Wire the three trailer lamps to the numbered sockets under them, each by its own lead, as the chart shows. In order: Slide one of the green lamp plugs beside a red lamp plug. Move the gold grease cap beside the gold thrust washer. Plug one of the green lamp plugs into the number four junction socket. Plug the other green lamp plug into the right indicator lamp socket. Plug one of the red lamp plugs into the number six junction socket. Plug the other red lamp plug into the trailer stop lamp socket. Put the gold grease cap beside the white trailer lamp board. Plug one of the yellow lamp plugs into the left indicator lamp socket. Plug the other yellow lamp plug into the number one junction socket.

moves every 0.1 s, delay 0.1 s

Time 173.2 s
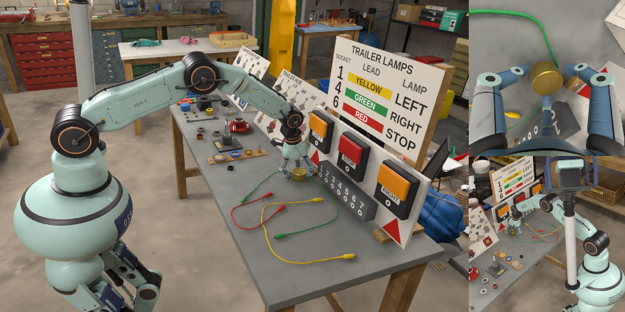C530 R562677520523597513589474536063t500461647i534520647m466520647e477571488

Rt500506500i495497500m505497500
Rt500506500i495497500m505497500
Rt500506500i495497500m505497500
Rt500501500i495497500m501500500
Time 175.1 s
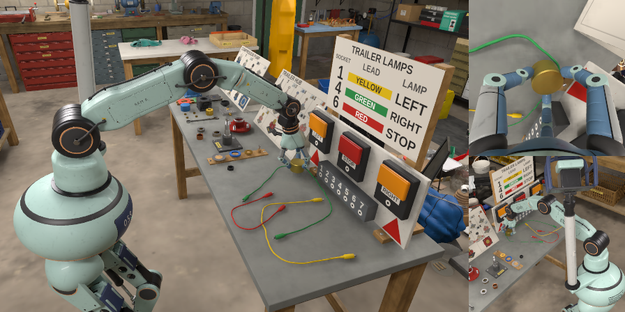C530 R562672533525597508595474518050t500468646i528517646m471516647e475574496

R500507513500508499500
R500505506500506500500
R500503502500503500500
R500500500
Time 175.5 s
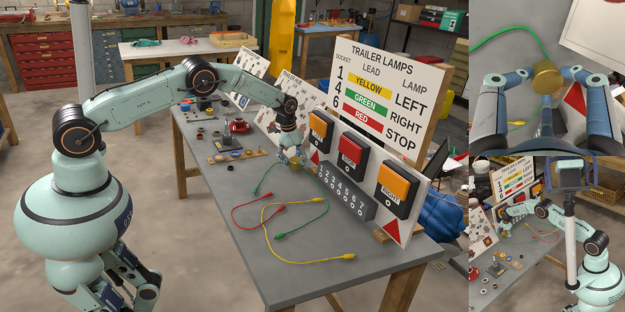C530 R562675537526596505596474507050t500468646i528517646m471516647e475578499

hold
hold
R495497499
R490495498
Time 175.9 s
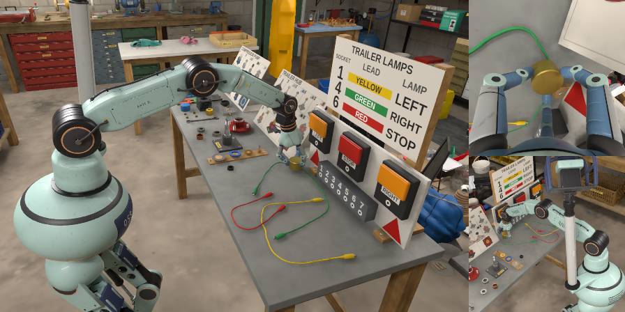C530 R562675537526596505596474507050t500468646i528517646m471516647e474576499

R482492498
R474490498
R464489501
R455490504
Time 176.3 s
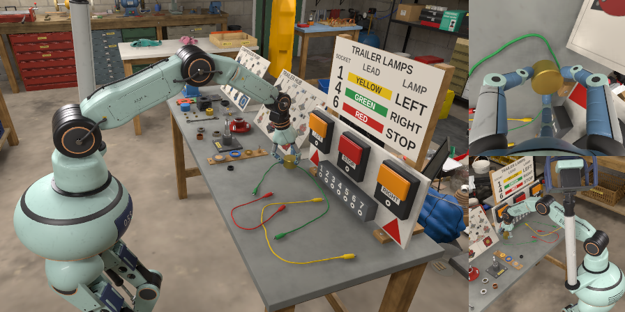C530 R553671537527596505596473507050t500468646i528517646m471516647e469562498

R451494508500501501500
R450498511
R456505512
R464510510
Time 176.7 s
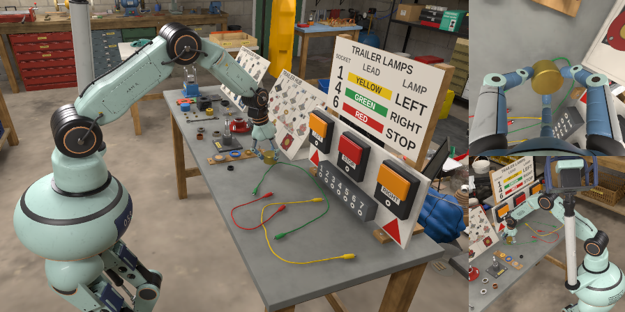C530 R532669540527596505596473506050t500468646i528517646m471516647e460550500

R475514507
R485514505
R492513503
R497509501
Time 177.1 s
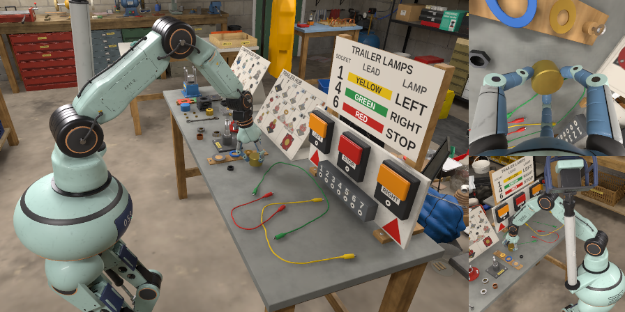C530 R522675543526596505596474506050t500468646i528517646m471516647e458551503

R499507500
R500505500
hold
hold
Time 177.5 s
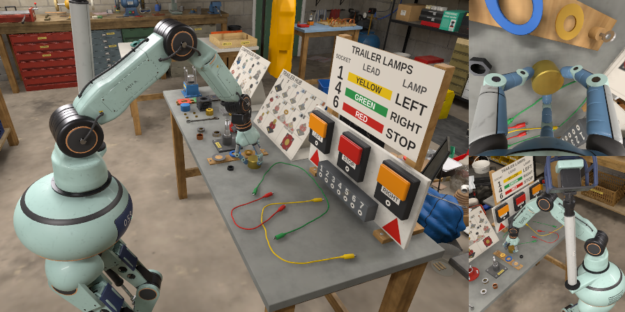C530 R521677543526596505596474506050t500469646i528517646m471517647e459552503

Rt500505499i493496498m508495498
R500501500t500499500i500499500m500499500
Rt500498500i502501500m498501500
R501500500t500496500i503502500m497502500
R500496500t500491500i507504500m493504500
R500491500t500490500i507504500
R500484500t500494500i504502500m496502500
